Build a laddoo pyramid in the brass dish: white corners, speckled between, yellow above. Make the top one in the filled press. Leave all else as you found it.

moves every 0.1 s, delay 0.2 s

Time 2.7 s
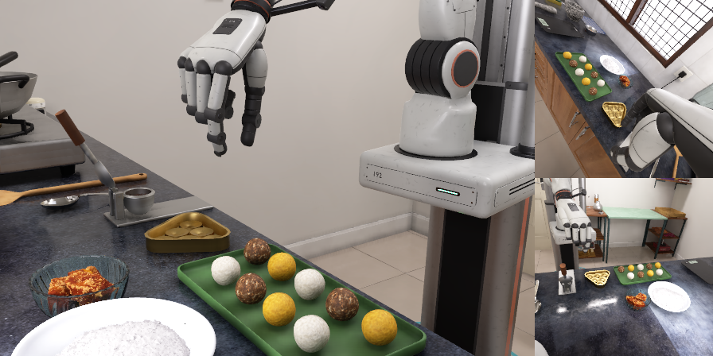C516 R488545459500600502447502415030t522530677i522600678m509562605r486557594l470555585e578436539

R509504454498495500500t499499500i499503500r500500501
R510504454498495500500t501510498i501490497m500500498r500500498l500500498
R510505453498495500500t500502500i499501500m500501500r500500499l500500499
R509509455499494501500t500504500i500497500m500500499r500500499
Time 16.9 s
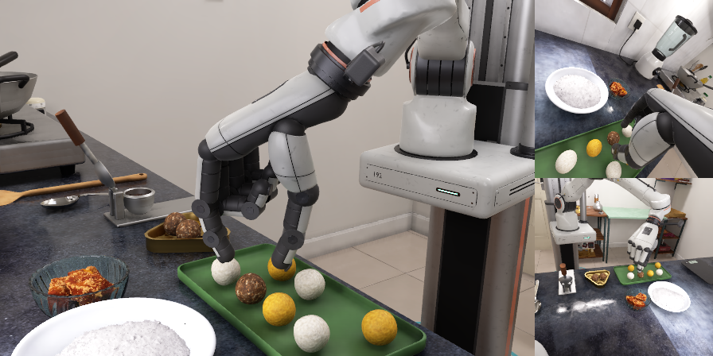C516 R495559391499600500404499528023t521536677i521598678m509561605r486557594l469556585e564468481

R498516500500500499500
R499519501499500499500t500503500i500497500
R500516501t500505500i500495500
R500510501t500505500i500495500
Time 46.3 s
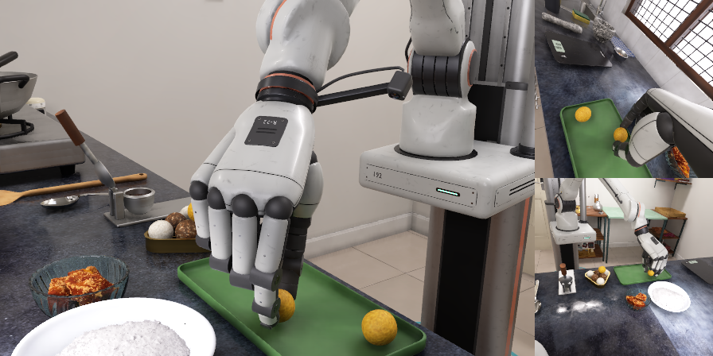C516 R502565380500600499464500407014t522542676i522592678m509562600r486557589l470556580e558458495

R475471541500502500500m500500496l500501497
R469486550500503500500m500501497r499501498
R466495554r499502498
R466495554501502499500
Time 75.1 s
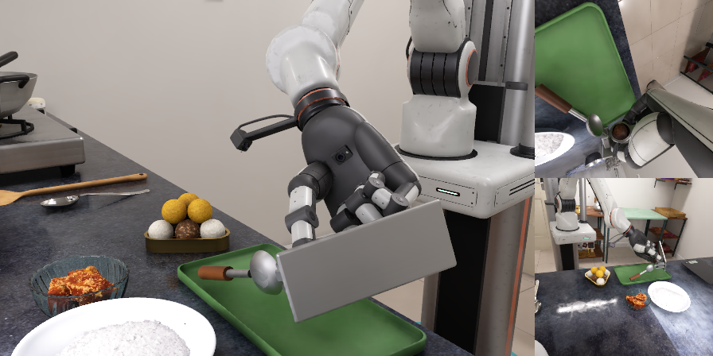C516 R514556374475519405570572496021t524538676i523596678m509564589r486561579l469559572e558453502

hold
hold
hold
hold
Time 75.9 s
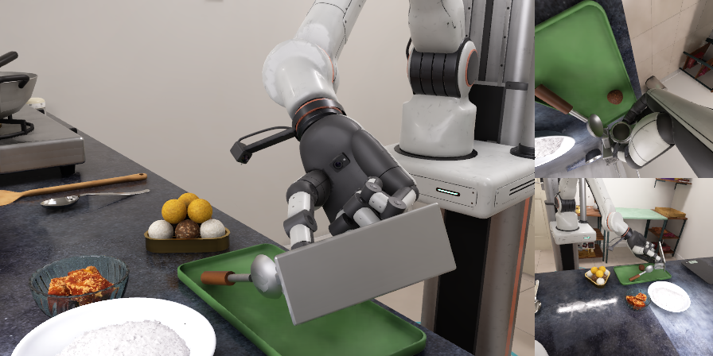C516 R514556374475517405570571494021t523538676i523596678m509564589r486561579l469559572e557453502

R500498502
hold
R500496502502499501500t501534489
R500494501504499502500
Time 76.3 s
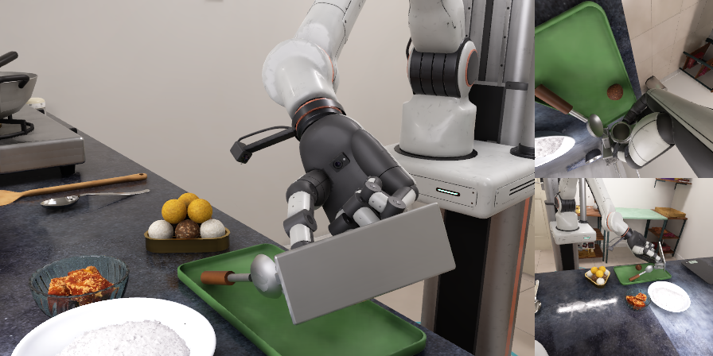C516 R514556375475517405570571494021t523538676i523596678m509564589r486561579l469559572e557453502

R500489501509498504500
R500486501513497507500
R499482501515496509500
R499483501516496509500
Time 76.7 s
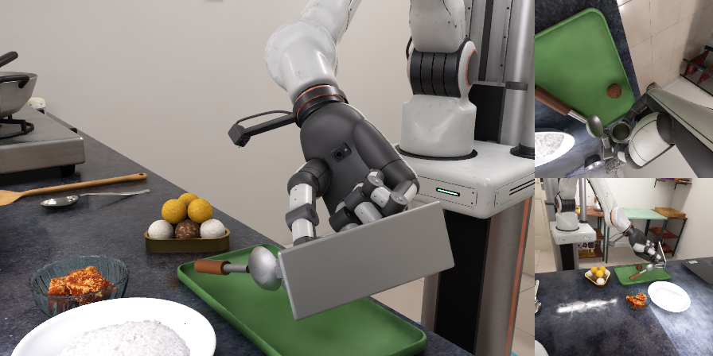C516 R514554375477527407565576506021t522538676i523596678m509564589r486561579l469559572e560451503

R497481501517497509500
R497480504517497509500
R494478507518496511500
R492479511520496511500
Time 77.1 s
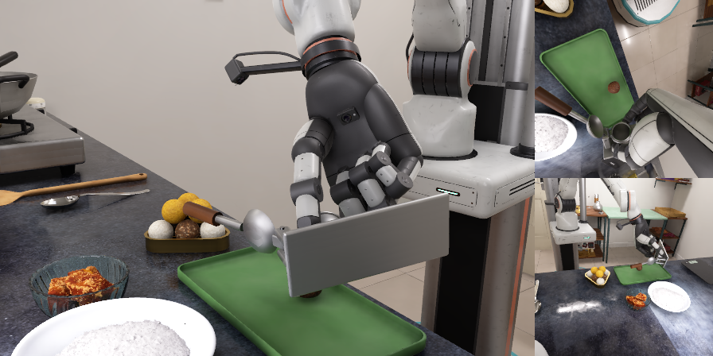C516 R513548376477546414554580528021t522538676i523596678m509564589r486561579l469559572e563451502

R488482514521496512500
R484486520521496512500
R478491529518497510500
R473494537515498509500
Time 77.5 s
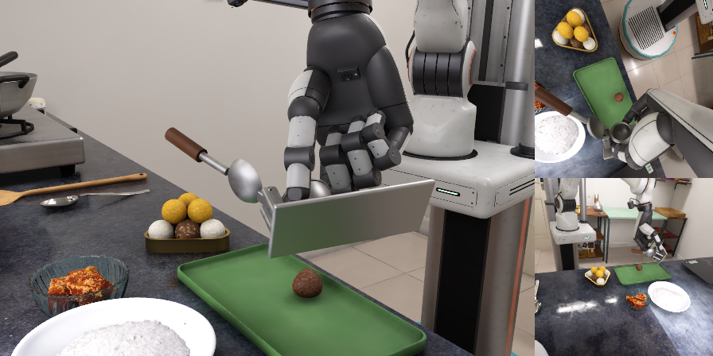C516 R508542383474565429537575555021t521538676i523596678m509564589r486561579l469559572e564453498

R471496541514498508500
R471497541514498508500
R471498540514498508500
R471498541515498508500
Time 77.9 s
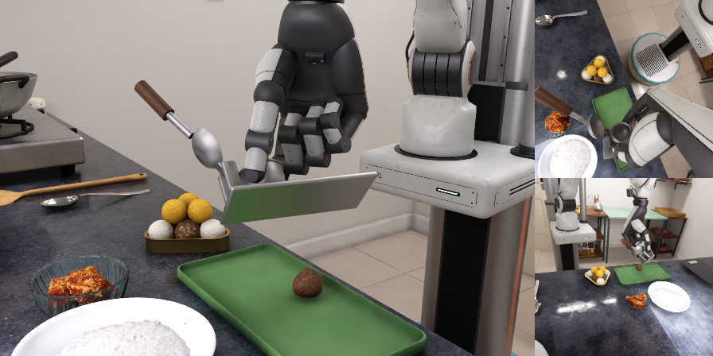C516 R495541400468575442525565571021t521538676i523596678m509564589r486561579l469559572e562453500

R471497542515498508500t504534489
R472497541515497508500
R472498541515497508500
R471499541515498508500
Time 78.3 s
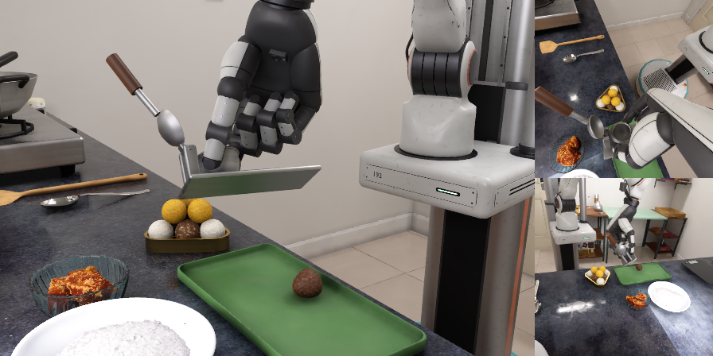C516 R483541417462582457515552584021t521538676i523596678m509564589r486561579l469559572e561452502

R471499541515498508500
R472499541514498508500
R472499541514498508500
R473500541515498508500
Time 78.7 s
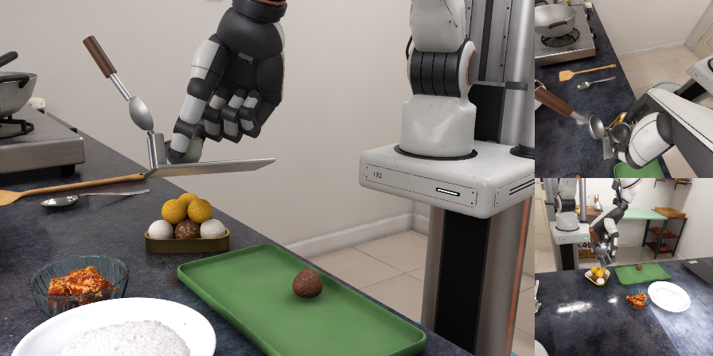C516 R470541435454584472506535594021t521538676i523596678m509564589r486561579l469559572e559451504

R472501541515498508500
R473505539515498508500
R475516537515498508500t505535489
R480528530513498507500
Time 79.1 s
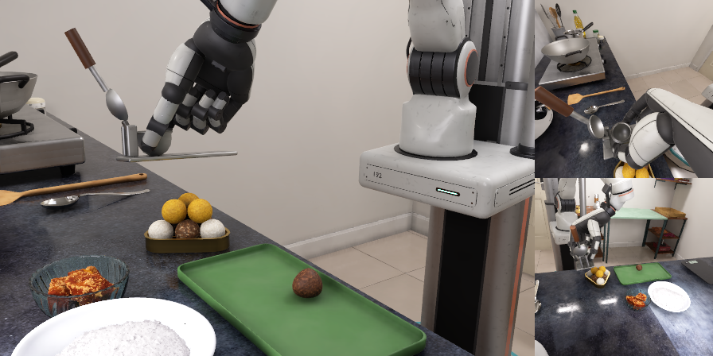C516 R457542453445583487499515599021t521538676i523596678m509564589r486561579l469559572e557452505

R487537521510498506500
R494539512506499504500
R499535506
R500526503
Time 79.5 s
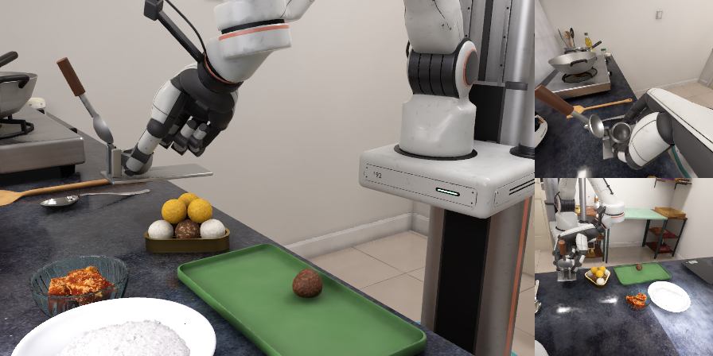C516 R450556462439579497495501600021t522538676i523596678m509564589r486561579l469559572e552457501

R501518502
R501513501
R501509501
R501506501t503522494i502478494
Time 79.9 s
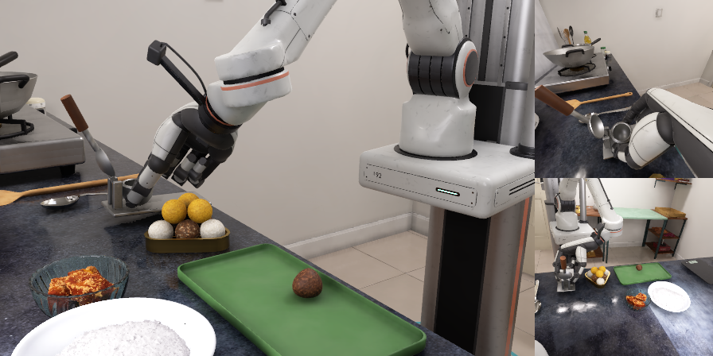C516 R450566463439579497495500600021t522538676i523596678m509564589r486561579l469559572e549460498

R501503501t500504499i500496499
Rt500499500i500501500
Rt500499500i501501500
Rt500498500i501501500
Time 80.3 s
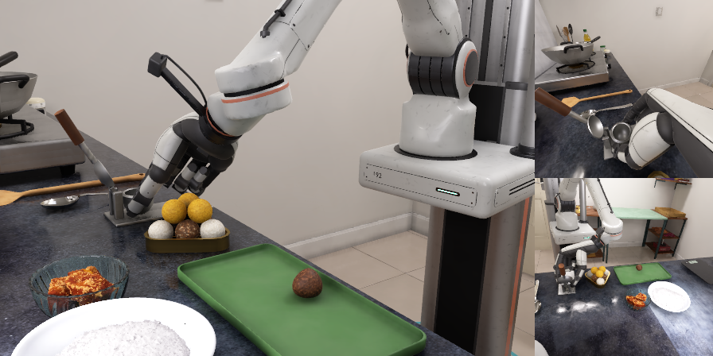C516 R450568463439579497495500600023t521536676i522598678m509564589r486561579l469559572e549461497

Rt500498500i500502500
Rt501492500i500507500m500499505r500498503l501498503
Rt500489500i499511500m500499508r500499505l500498505
Rt500491500i499508500m500500510r500496507l501497508
Ri499503500m500500509r500498508l501498507
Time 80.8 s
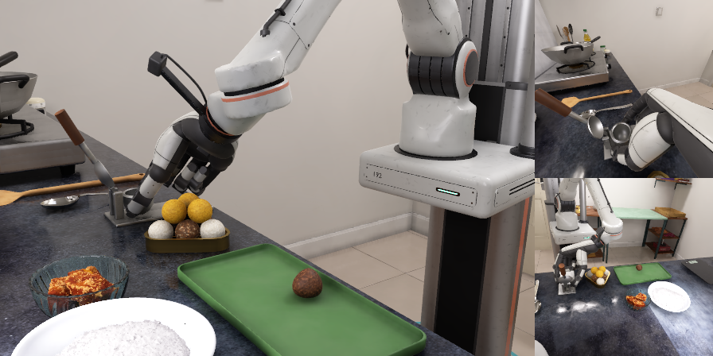C516 R450568463439579497495500600034t522528677i522606678m509563593r486559582l469558574e549461497

Rt500499500m500499508r500500506l501500504
Rr500500506l501500502
Rm500500503r500500503l501500502
Rr500500503l500500502
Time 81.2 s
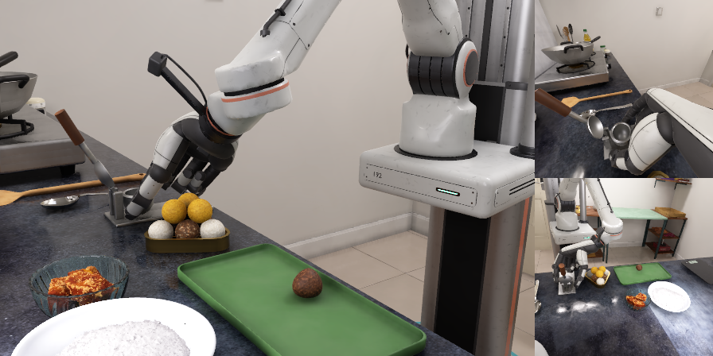C516 R450568463439579497495500600040t521524677i521609678m509562604r486558591l469556581e549461497

Rr500500502l500500502
Rl500500502
hold
R502496501t500505500i500495500
R508490501t500511500i500489500
R514479501501498499500t500507499i500493499r500500499l501500500
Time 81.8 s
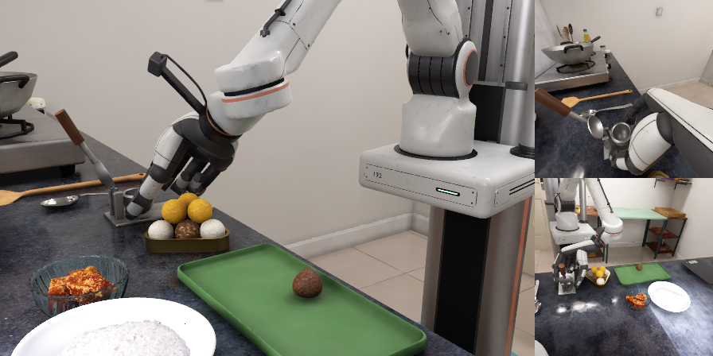C516 R450567463439579497495500600039t521525677i521608678m509562605r486557594l469556584e549461497

R520464498503493495500t500501500i500498500
R525459489504489491500t500502500i500497500
R531472472505487489500
R535489457506487488500t500504500
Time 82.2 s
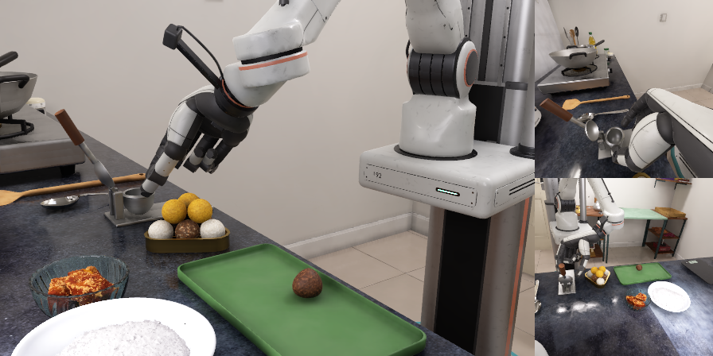C516 R459555460445583494485497599029t521531676i522601678m509562605r486557594l470556584e557453503

R537497449506486488500t500507499i500491498
R536499450505486489500t501517496i502481495m500500496r500500496l500500497
R536499451505485489500t500499500i499500500m499500500r500500501l500499500
R537499450505485488500t500495502i499508502r500500501
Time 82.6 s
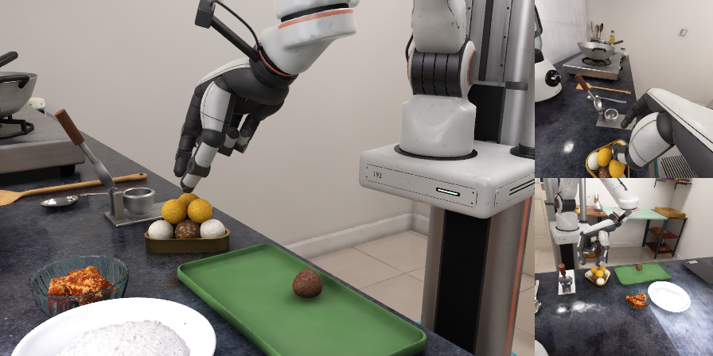C516 R475552440461592493465493593014t522540675i522590676m509562604r486557593l470556584e562454498

R536499450505485488500m500500503
R537500449504485488500t500497501
R537500450504485488500
R536502451504485488500
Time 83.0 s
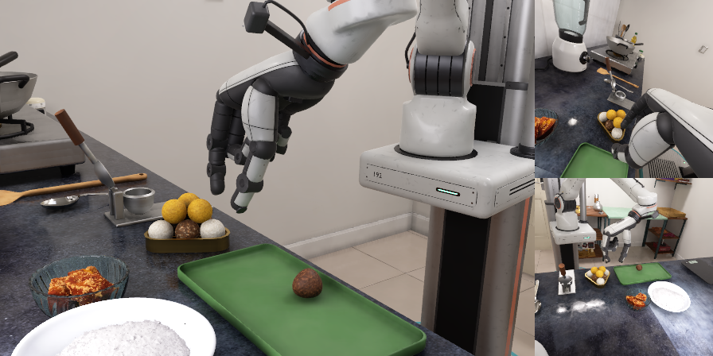C516 R492552419479598495445493583023t521535677i522597678m509562606r486557594l470555584e565460489

R533508453504486489500
R529514458504487490500
R520516473502490492500
R510513487500494495500
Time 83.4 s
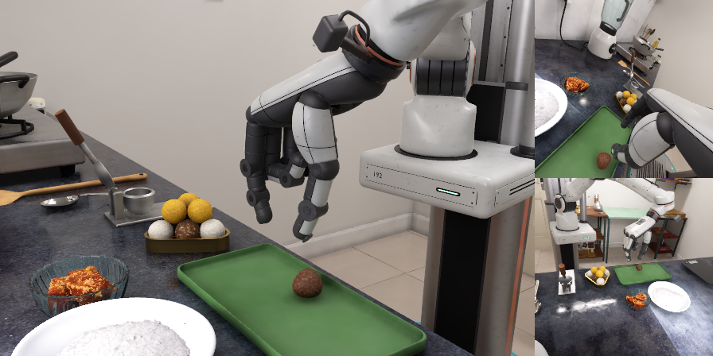C516 R507555399495600500428497570023t521536677i522597678m509562606r486557594l470555584e567473477

R503506495
hold
hold
hold
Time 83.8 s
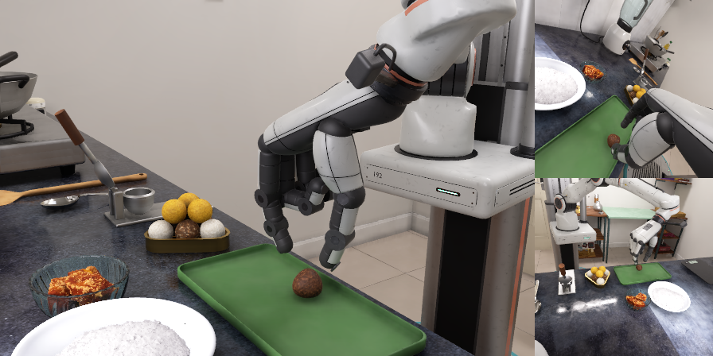C516 R510559395500600501425499566023t521535677i522597678m509562606r486557594l470555584e567476474

R501505502
R501512502
R501518501
R501520501499500500500t500504500i500496500
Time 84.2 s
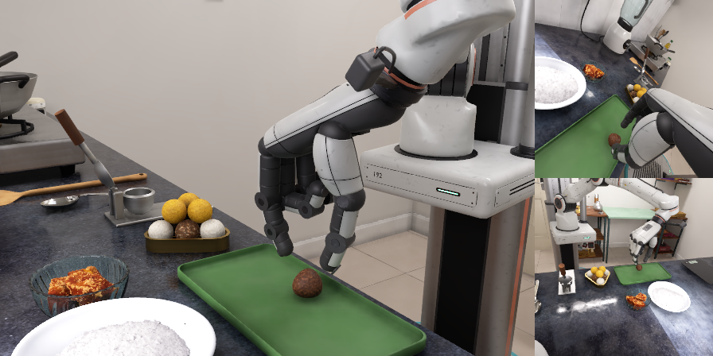C516 R510561395500600500425500566023t521535677i522597678m509562606r486557594l470555584e567476474

R501517501t500507500i500494500
R500510501i500494500
R500504501t500505500i500494500
Rt500501499i500497499
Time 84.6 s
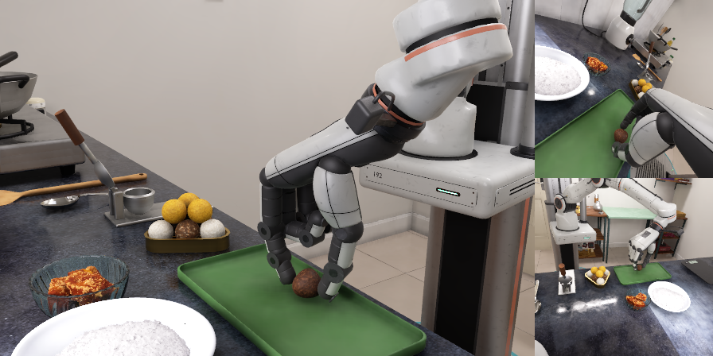C516 R510569395500600500425500566015t522541677i522593679m509562606r486557594l470555584e567478473

Rt500505498i500494498m500500497r500500498l501501498
Rm500499495r500500496l501501496
R501498501t500506499r500500496
R501491502m500500495r500500496l500501496
R499482503m500500495r500500496l500501497
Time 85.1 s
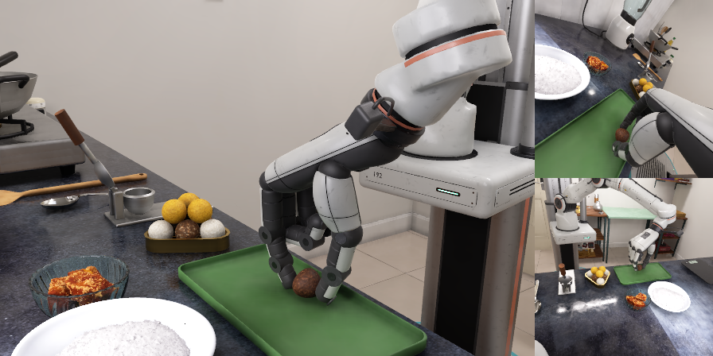C516 R510569395500600500425500566014t521541676i521591678m509562602r486557591l470556582e567478473

R492469509500502500500r500501496l500501497
R485462517500504500500m500500496l500501497
R475467529500506499500i501495499r499501498
R466478539500507499500r499502498
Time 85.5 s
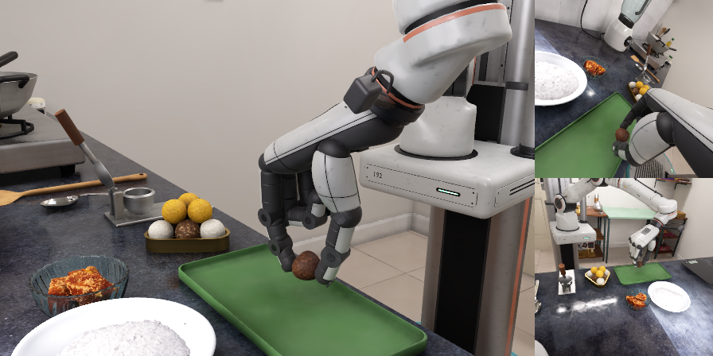C516 R508560397500600500426500567014t521541677i521591678m510562597r486557586l470557578e566473477

R462486542500507500500
R462487542500507500500
R461487543501507501500
R461487543501507501500
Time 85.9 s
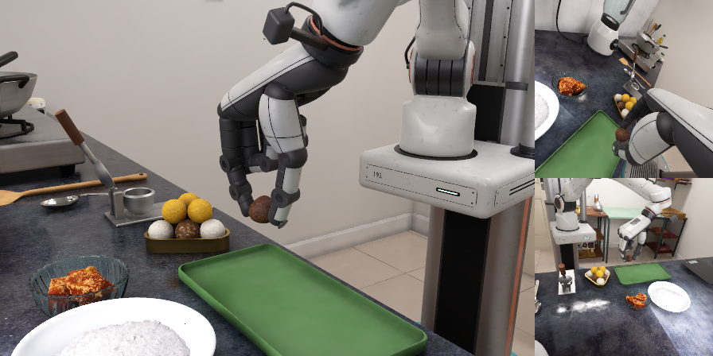C516 R494551413501600499433501574014t521541677i522591678m510562595r486559584l469558576e560464486

R464489542501507500500
R466492540501506500500
R476499528501504501500
R485503517501503501500
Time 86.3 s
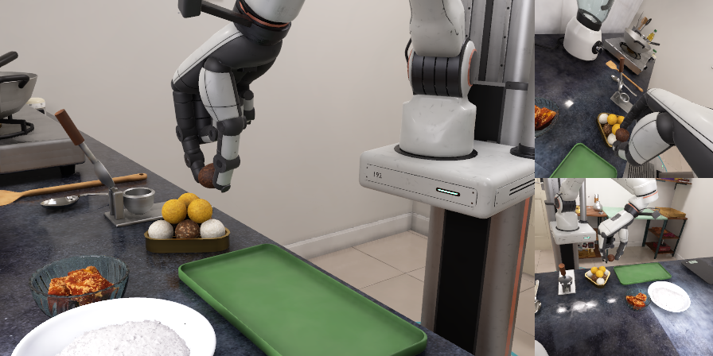C516 R477546431501600499441501581014t521541677i522591678m510562595r486559584l469558576e555460494

R494503507
hold
hold
hold
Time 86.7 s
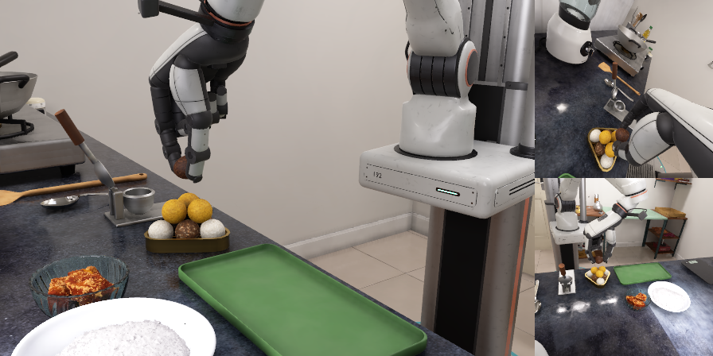C516 R472547437500600500444501583014t521541677i522591678m510562595r486559584l469558576e553460495

R501505502
R501510502
R500514501
R500514501t500504499i500496499
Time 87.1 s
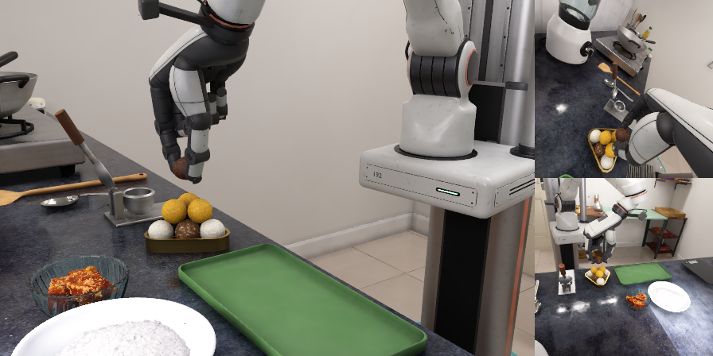C516 R472549437500600500444500583014t521541677i522591678m510562595r486559584l469558576e553461495

R501511501t500501500i500499500
R500506501t500499500i500501500
R500502501t500499500i500501500
Rt500498500i500502500
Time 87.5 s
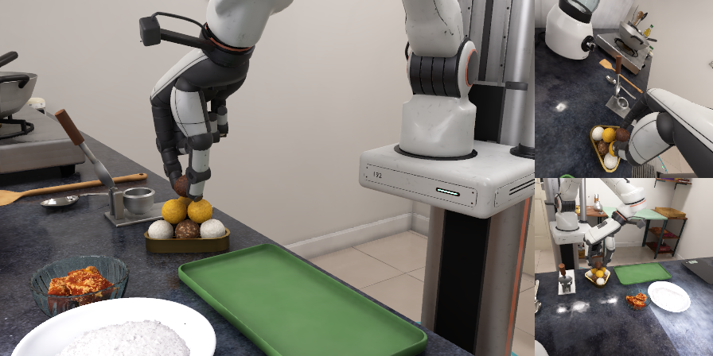C516 R472554437500600500444500583015t521541677i522592678m510562595r486559584l469558576e552462494

Rt500497500i500503500
Rt500496500i500504500
R500498501m500500502r500499502l500499501
R500491501m500499504r500498504l500499502
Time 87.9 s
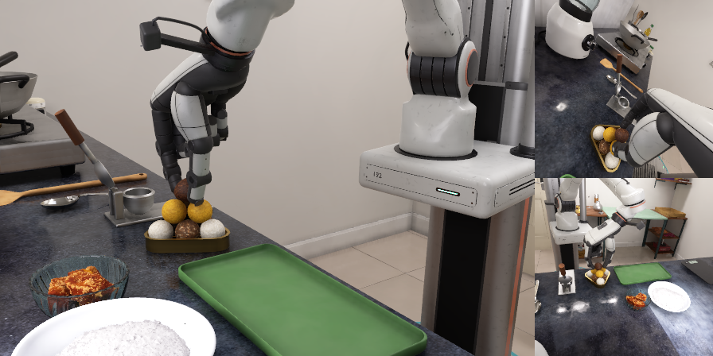C516 R472555437500600500444500583019t521538677i522594678m510562595r486559584l469558576e552462494

R501482502m499500507r500499507l500500504
R508468506t500494500i499506500m499500507r500499506l500500504
R516458511t500489500i499511500m499501506r500500503l500500504
R530463520t500489500i499510500r500500503
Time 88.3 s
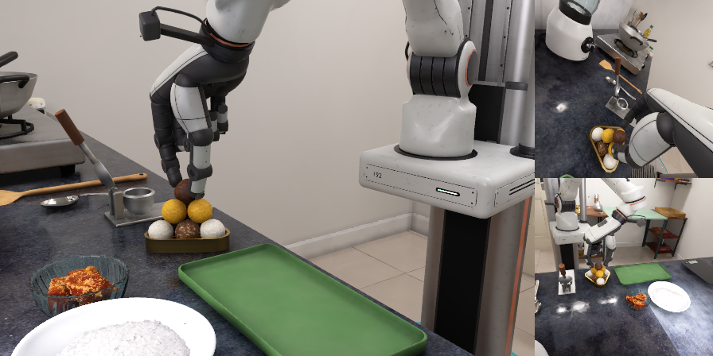C516 R472550437500600500444500583022t521536677i522597678m509561600r486557589l469557579e554459496

R541478528i500506500m500500502l501500502
R538490525r500500502
R526495517l501499501
R514499509l501499501
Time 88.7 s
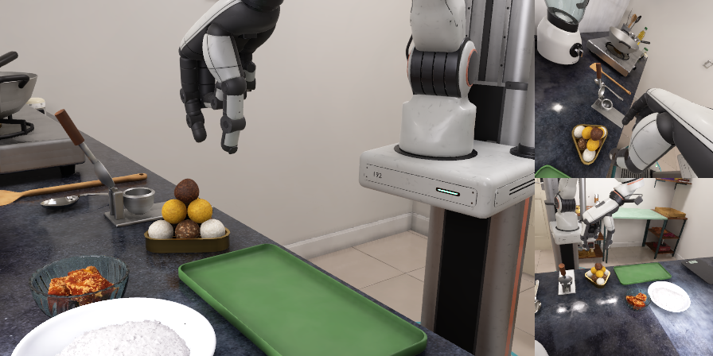C516 R485537446499600499444500583039t521525677i521608678m509562605r486557593l469557582e564447508

R505500504
R501500502l501499501
hold
hold
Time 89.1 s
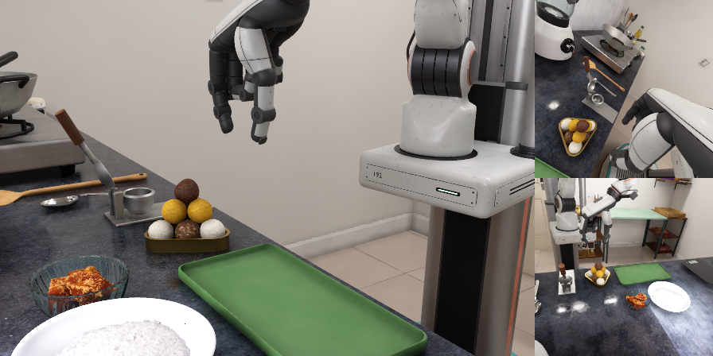C516 R490536449500600500444500583040t521524677i521608678m509562605r486557594l470556584e566446510

hold
hold
hold
hold
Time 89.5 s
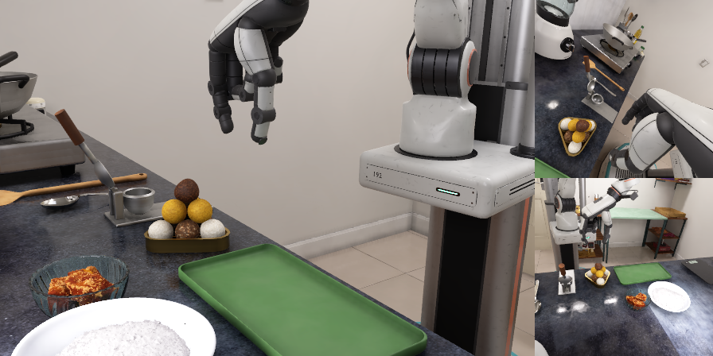C516 R490536449500600500444500583040t521524677i521608678m509562605r486557594l470555584e566446510

hold
hold
hold
hold
